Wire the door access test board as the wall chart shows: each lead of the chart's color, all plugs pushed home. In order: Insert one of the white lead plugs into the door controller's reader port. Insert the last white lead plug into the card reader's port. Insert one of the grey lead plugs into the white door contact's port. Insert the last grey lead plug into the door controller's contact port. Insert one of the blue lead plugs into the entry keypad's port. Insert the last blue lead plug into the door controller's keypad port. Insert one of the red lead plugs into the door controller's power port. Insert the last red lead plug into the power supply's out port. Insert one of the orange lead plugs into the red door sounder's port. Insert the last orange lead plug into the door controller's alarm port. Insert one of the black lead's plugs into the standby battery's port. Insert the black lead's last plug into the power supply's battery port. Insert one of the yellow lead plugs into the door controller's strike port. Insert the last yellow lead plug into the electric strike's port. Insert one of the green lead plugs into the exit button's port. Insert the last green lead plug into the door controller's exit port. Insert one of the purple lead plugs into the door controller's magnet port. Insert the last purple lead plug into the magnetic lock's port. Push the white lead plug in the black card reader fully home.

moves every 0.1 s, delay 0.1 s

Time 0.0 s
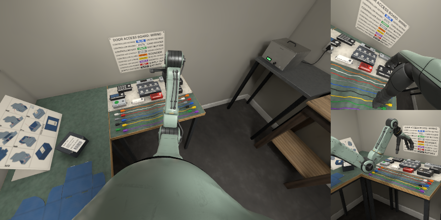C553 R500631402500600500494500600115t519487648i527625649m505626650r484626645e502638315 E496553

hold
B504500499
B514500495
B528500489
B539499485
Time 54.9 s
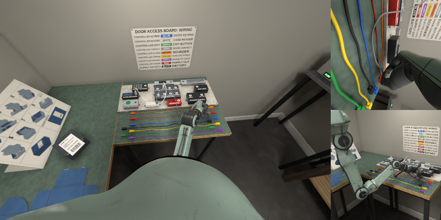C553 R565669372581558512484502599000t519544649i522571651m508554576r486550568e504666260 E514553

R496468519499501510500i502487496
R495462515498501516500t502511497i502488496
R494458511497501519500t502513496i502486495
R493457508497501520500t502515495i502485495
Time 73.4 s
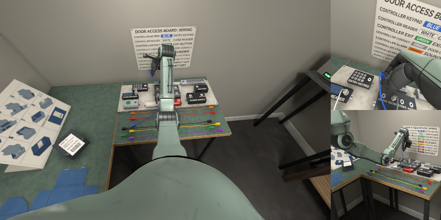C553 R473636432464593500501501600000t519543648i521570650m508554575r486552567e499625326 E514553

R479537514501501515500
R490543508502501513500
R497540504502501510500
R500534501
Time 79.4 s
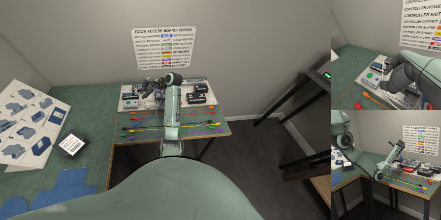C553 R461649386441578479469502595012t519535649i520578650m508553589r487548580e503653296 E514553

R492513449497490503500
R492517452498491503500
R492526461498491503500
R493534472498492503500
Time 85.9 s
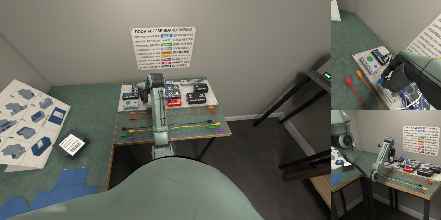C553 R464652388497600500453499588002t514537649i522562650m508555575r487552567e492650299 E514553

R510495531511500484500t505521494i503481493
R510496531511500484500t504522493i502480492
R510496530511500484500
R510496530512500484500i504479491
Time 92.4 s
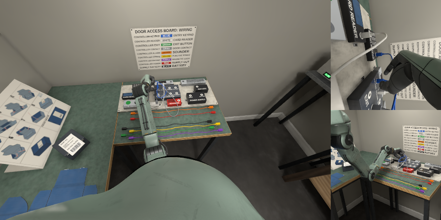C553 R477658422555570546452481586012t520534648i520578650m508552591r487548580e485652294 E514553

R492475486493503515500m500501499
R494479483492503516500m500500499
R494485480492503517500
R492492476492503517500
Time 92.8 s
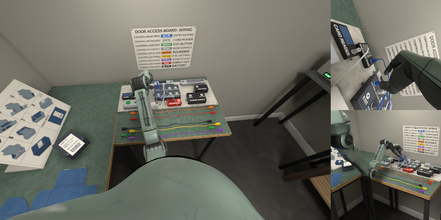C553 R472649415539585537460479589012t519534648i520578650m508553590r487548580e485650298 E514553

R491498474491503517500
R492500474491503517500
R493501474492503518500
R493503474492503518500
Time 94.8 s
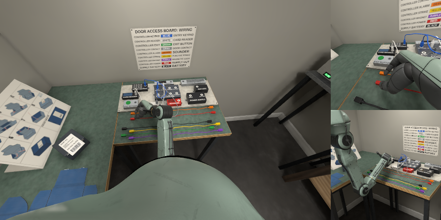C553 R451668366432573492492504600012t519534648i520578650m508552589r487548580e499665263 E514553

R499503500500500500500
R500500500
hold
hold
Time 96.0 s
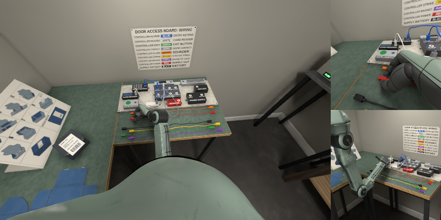C553 R446676366432573492492503600005t520538648i521573649m508552589r487549579e498666260 E514553

Rt499497501i499504501
Rt498496501i499505501
Rt498500501i499502501
Rt499504500i500498501
Rt499505500i500497501
Rt499506499i501495500
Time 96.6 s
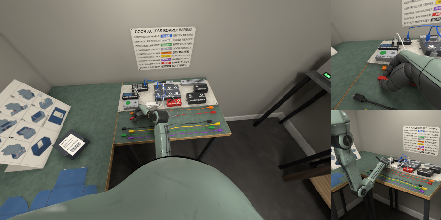C553 R446676366432573492492503600004t521539649i521573650m508552589r487549580e498666260 E514553

Rt499501500i501494500
Rt499507498i501493498m500500499r500500499
Rt500514496i502486495m500500496r500500496
Rt501521493i503481492
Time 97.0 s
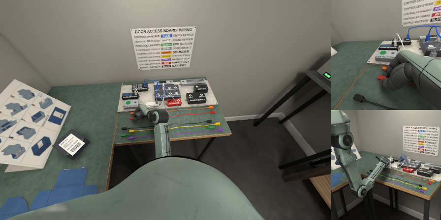C553 R446676366432573492492503600001t521541649i522570651m508552589r487549579e498666260 E514553

Rm500500496r500500496
Ri503481493m500500496r500500497
Rm500500496r500500497
Rm500500496r500500497
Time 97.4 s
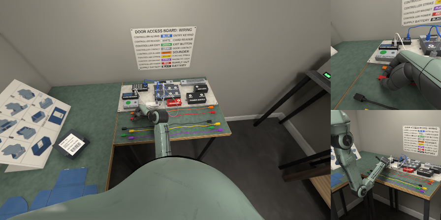C553 R446676365432573492492504600000t521542649i523569650m508552583r487549574e498666260 E514553

Rm500500496r500501497
hold
R498503500m500500497r500501497
R498498500
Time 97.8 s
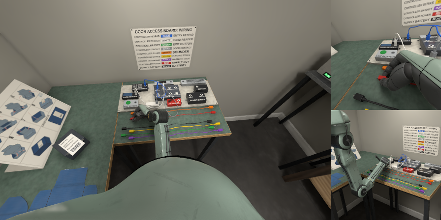C553 R446676365432573492492504600000t521542649i523569650m508553579r487550571e498666260 E514553

R498491500m500501498r500501497
R499487500t502517495i502483494m500501498
R500487500t502511497i501489496m500501498r500502498
R500491500t501509498i500491497
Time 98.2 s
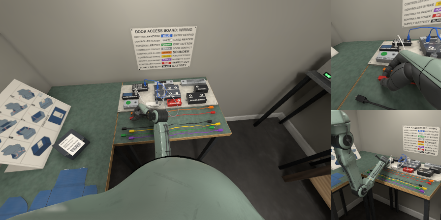C553 R445673365432573492492504600000t520543649i523570651m508554576r487551568e498666261 E514553

R500496500
R500499500t502509497
Rt502510497
hold
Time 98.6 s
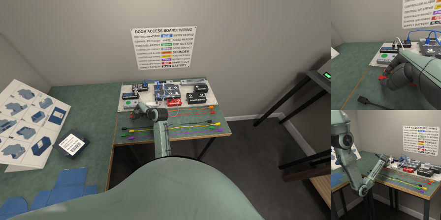C553 R445671365432573492492504600001t520542649i521570650m508554575r487552567e498666261 E514553

hold
R500486500
R501471501501500498500
R502462502502498492500t502511497i502490497
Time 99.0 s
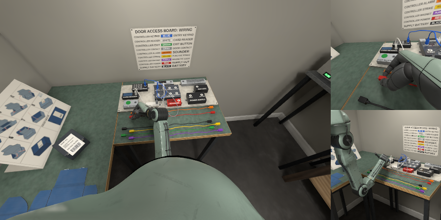C553 R445668365432573492492504600001t520542649i521570650m508554575r487552567e497665262 E514553

R503458503504497486500t502513496i502488496
R509461508505497484500t502515495i502486495r500500501
R517466514504497483500t502516495i502484495
R524474519504496483500t502518494i503482494
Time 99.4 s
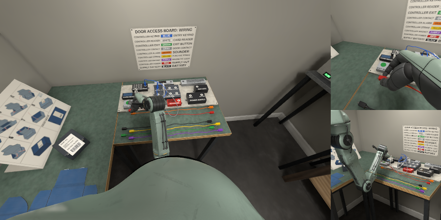C553 R450650368449586495489499599000t521542649i521570650m508554575r487552567e495660280 E514553

R529482522505496483500t502520493i503480492
R531488522505497483500t502517495i503483494
R531490522505497483500t502515495i503485494
R531492523505497482500t502517494i503484494
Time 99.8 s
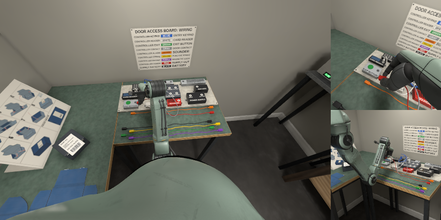C553 R461644376469595499484496599000t520542649i521569650m508554575r487552568e494655290 E514553

R531493523505497482500t502519493i503482493
R531493523505497483500t503520493i503480492
R532493523505498483500i503480493
R532493523505498483500
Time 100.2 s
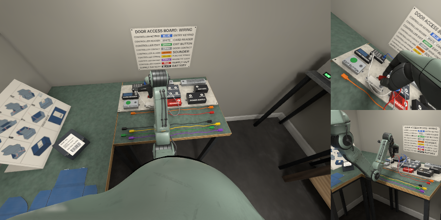C553 R477641386495600505478494597000t521543649i522570650m508554575r487552568e495650299 E514553

R531494522505497483500
R531494523506497483500
R531494523506497483500
R531494522506497483500
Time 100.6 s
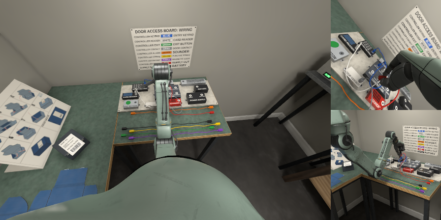C553 R494637398523596513472494596000t521543649i522570651m508554575r487552568e497646306 E514553

R531496522506497483500
R531501523505497483500
R530507522505497483500
R524519517506497483500
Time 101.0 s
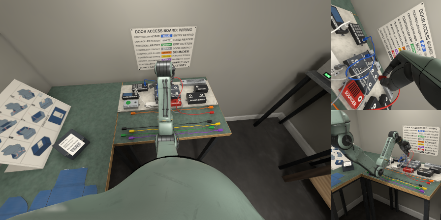C553 R509636409546586521466496594000t521543649i522570651m508554575r487552568e498645307 E514553

R516531511506497483500
R508537506505497486500
R503537503505498489500
R500531501
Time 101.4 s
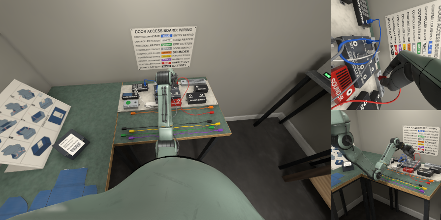C553 R516649414563572528461498592000t521543649i522570651m508554575r487552568e497652297 E514553

R499524500
R499514500t502516495i503483494
R500507499t501510497i501488496r500500499
Rt501508498i501490497
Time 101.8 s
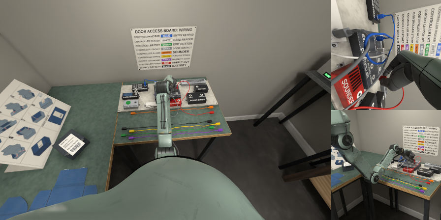C553 R517657414565570530461497592000t521543649i522570651m508554575r487552568e497654293 E514553

hold
hold
Rt502510497
hold
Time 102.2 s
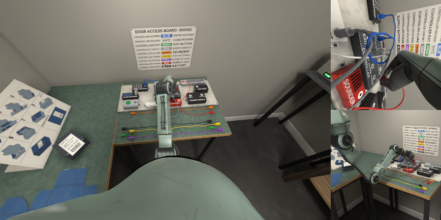C553 R517657414565570530461497592001t521542649i521570651m508554575r487552567e497654293 E514553

hold
hold
R499503500502500498500
R499506499503500498500
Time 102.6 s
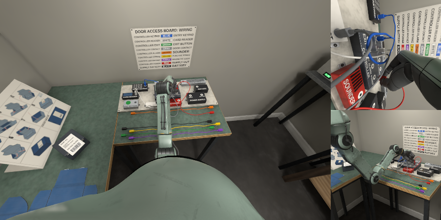C553 R517657414565569530461497592001t521542649i521570651m508554575r487552567e497654293 E514553

R500507499502500499500t501511497i502489496
R501506500t501510497
R501506500
R501504499i501490497
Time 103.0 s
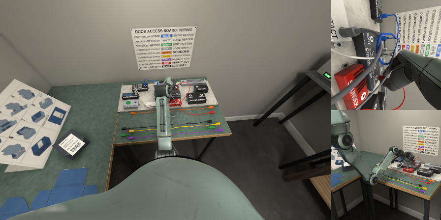C553 R517660414567567532461495592001t521542649i522570650m508554575r487552567e497655291 E514553

R501504499t502511497i502489497
R501504500t502513496i502487496
R501504500t502515496i502484495
Rt501517495i503482494
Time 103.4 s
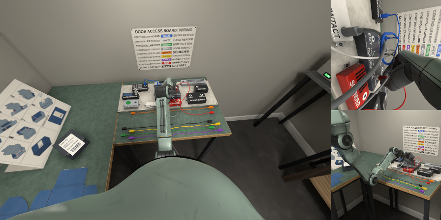C553 R517661414567567532461495592000t520543649i522570651m508554575r487552567e497656290 E514553

Rt501519494i503480493
Rt502521492i504477491
Rt503524491i505474490m500500501r500500501
R502504500t504528489i506470487
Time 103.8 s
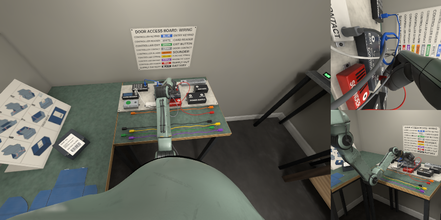C553 R517661414567567533461495592000t519544648i521571651m508554575r487552567e497656290 E514553

R502505499t503528488i503469486
R503506498
R503505498
R504507498
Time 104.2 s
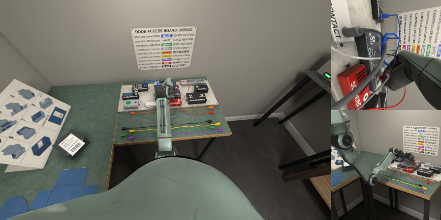C553 R517661414566567533460494592000t516545648i523571651m508554576r487552568e497656290 E514553

R505509498
R505512498
R506513498
R506512498
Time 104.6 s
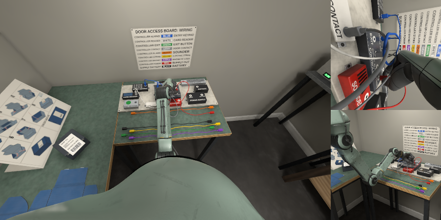C553 R517662414566567534460493591000t515546647i523571651m508554576r487552568e498656289 E514553

hold
hold
hold
hold
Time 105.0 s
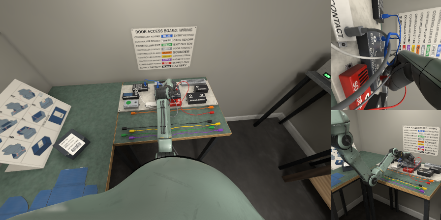C553 R517662414566567534460493591000t515547647i523572651m508554576r487552568e498656289 E514553

Rt515525490
hold
hold
Rt513525490i504468486
Rt512525490
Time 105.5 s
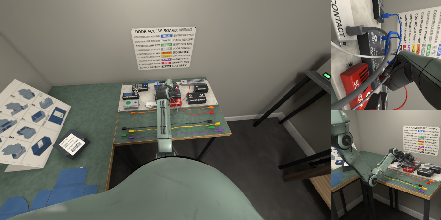C553 R517663414566567534460493592000t521546648i523572651m508554576r487552568e498657289 E514553

hold
hold
hold
hold
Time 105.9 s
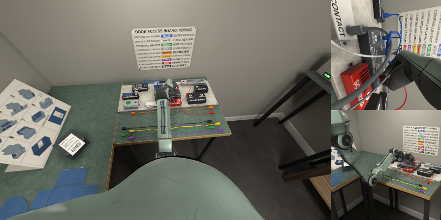C553 R517663414566567533460494592000t521545648i522571651m508554576r487552568e498656289 E514553

R502504500t498494501i499501499m500499514r500495510
R500501500t498490501i498505499
R500500500t498486500i498508498r500497509
R500499500i499507499r500501504
Rt500497500i499504500
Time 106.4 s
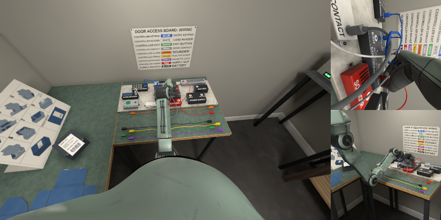C553 R517663413566567532461495592011t519534649i521577649m508553590r487547578e497656289 E514553

Rt501502500i500500501
hold
R500499500
R496490498
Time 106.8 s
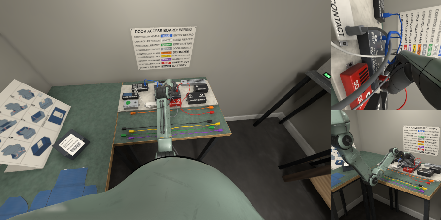C553 R517663413567567532461495592012t519534649i521579650m508553590r487549579e497656289 E514553

R493478496
R493466494500501499500
R496458494500503498500
R505455492499505498500
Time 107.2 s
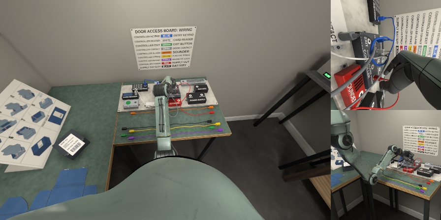C553 R514651411567567532461495592012t520535649i521578650m508553590r487549579e496654293 E514553

R516458488499506498500
R531474481499506498500
R541491475499506498500
R545503472499506498500
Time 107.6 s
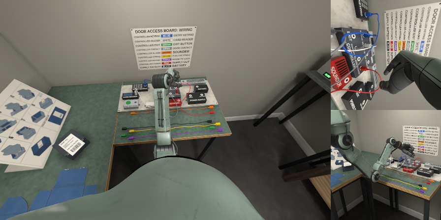C553 R524637404572565526469497595012t520535649i521578650m508553590r487549579e499653295 E514553

R545509472499506497500
R545512473499506497500
R544512473499505497500
R544513473499505497500
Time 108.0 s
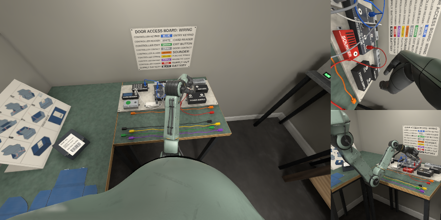C553 R544641391576563519476499597012t520535649i521578650m508553590r487549579e505658286 E514553

R543516473499506497500
R540523476499506498500
R534530480499506498500
R524539486499506497500
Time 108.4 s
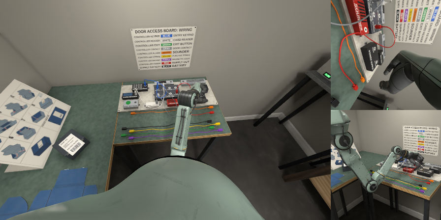C553 R562649380579561512484501599012t520535649i521578650m508553590r487549579e508662275 E514553

R514544493499505497500
R508538497
R506528499
R504517500
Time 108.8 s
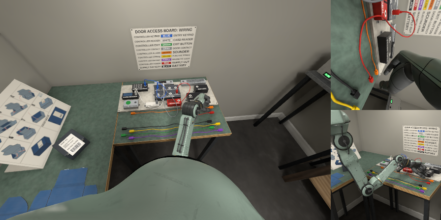C553 R568665376581558506490502599012t520535649i521578650m508553590r487549579e507664268 E514553

R501508500
hold
hold
R500500501
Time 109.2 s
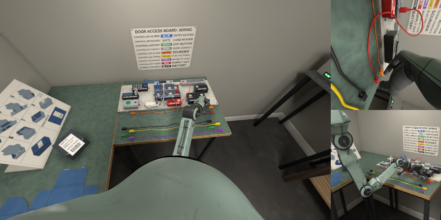C553 R569669376581558507490502599012t520535649i521578650m508553590r487549579e506664267 E514553

hold
R501501500t500501500i500498500
R507506500t500503499i500497499m500500499
R513511500500500499500t501507498i501493498m500500497r500500498
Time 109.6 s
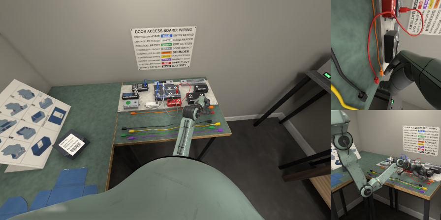C553 R571671377581558507490502599010t520535648i521577650m508553590r487549579e507664267 E514553

R513513500t499500500i500499500m500500499r500500501
R509513500t500502500i500497500r500500499
R506510500t500504499i501495499m500500497r500500497
R503508500t500498501i500502501m500500501r500500501
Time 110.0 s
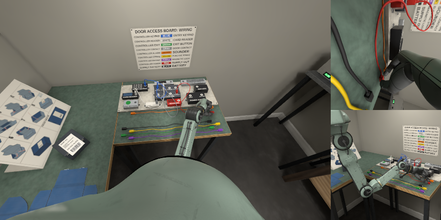C553 R575676377581558507490502599004t520539648i521572649m508553588r487549578e507664266 E514553

R501505500
R501503500499500500500i499506501
Ri499506501
Ri499506501
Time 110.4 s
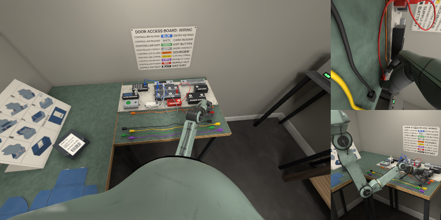C553 R576677377582557507490503599008t519536649i521573649m508553589r487549580e508664266 E514553

Rt500503500i499503501
Rt500506500i500499501
R500502501t500506500i500498501
Rt500506500i500497501
Rt500501500i500500501
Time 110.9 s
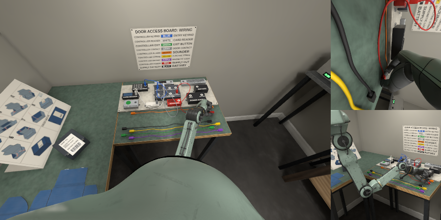C553 R576677377582557507490503599002t519540649i521571650m508553589r487549580e508664266 E514553

Rt501508498i501494498m500500499r500500498
Rt502515495i502488495m500499496r500500496
R501503500t502520493i503482493
Rt502518493m500500496r500500496
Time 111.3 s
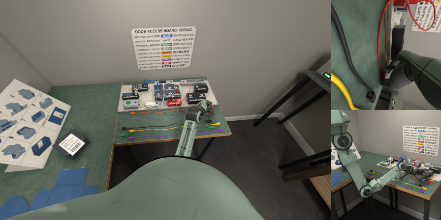C553 R576677377582557507490503599000t519543649i521571650m508552587r487549577e507664266 E514553

Rt502518494m500500496r500500497
Ri503481493m500500496r500500497
Rm500500496r500500497
hold
